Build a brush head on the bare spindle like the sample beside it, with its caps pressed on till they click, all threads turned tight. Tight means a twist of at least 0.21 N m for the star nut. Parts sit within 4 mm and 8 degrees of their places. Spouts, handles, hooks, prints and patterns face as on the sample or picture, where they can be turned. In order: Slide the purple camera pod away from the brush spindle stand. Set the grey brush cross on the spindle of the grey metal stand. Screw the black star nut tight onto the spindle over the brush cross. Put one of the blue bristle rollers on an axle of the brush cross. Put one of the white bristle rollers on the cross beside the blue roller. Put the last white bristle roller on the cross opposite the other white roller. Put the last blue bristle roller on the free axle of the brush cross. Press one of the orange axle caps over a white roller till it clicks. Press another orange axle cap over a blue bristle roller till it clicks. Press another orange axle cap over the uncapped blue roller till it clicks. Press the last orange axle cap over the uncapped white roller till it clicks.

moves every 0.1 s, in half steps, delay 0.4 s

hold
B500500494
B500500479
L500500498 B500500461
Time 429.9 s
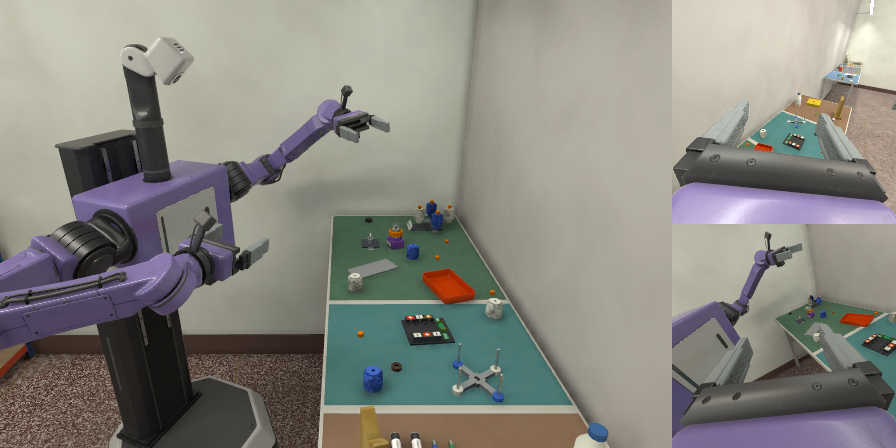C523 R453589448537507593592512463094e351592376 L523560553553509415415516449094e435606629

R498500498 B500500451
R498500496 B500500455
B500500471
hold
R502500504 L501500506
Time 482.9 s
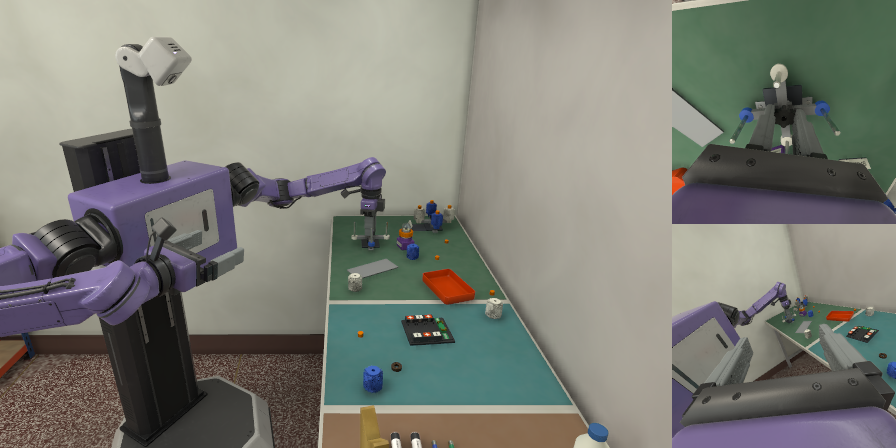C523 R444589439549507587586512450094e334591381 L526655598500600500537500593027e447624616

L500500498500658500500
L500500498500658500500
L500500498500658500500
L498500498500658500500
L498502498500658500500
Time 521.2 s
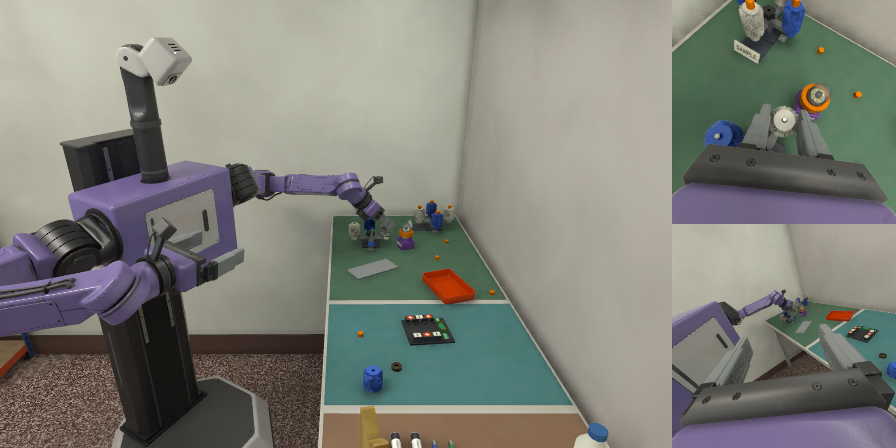C523 R444589439549507587586512450094e334591381 L542649599564573526537500407037e432617622

hold
L500500500
hold
hold
hold
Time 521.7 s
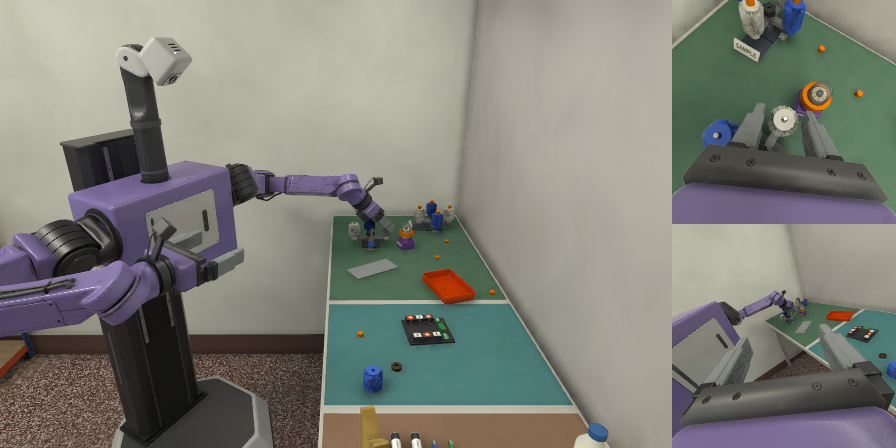C523 R444589439549507587586512450094e334591381 L542649599564573525537500407052e432617622

hold
L500482500
L500462496500502500500
L496438476500506502500
L493424448500512502500
L490432407500520502500
L485452371500528502500
L482474347500532502500
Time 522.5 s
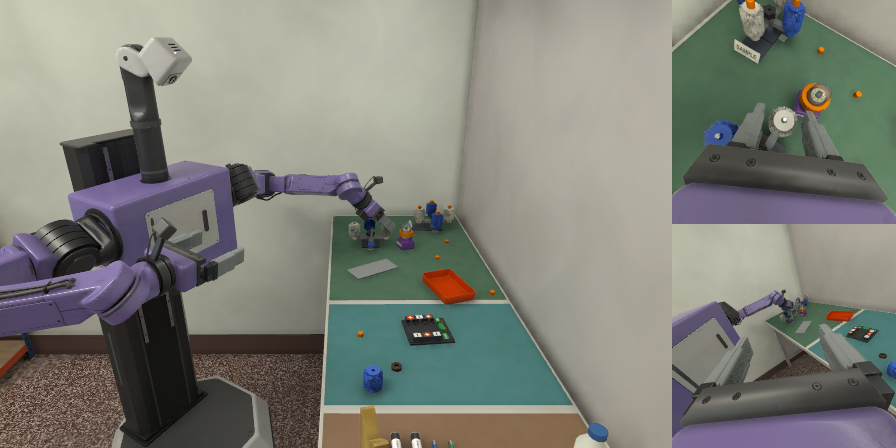C523 R444589439549507587586512450094e334591381 L542648599564573525537500407052e432617622

L479488335500536500500
L479496331498536500500
L477502329498538502514
L477502329498538502500
L477504329500538502500
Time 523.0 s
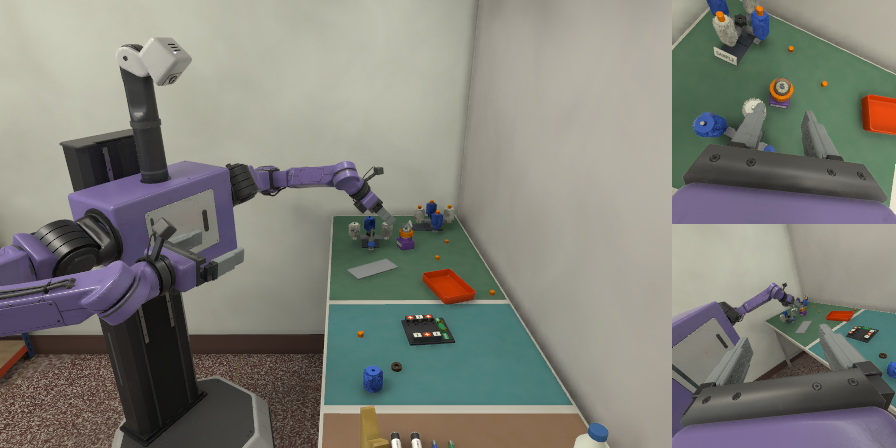C523 R444589439549507587586512450094e334591381 L540637582565574518525500403052e438613622

L477504329500538502500
L477504329500538502500
L475504330498538502500
L475504330498538502500
L475504330498538502500
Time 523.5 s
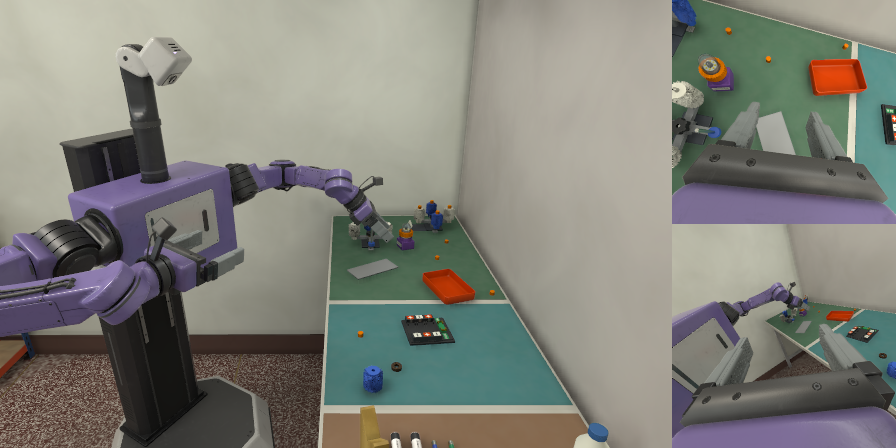C523 R444589439549507587586512450094e334591381 L536636551567574502502500400066e453607619

L475504330500538502500
L475504330500538502500
L475504328500538502500e586438382
L475502328498538502500e575454375
L475502328498538502500e567468370
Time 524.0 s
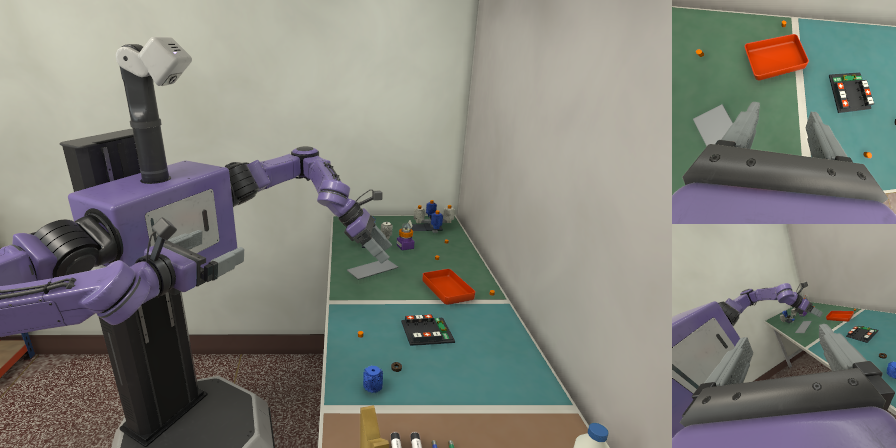C523 R444589439549507587586512450094e334591381 L532637523565575488481501402066e474593608

L473502328498538502500
L473502328498538502500
L473502328498538502500
L473502328498538502500
L473504328498538500500
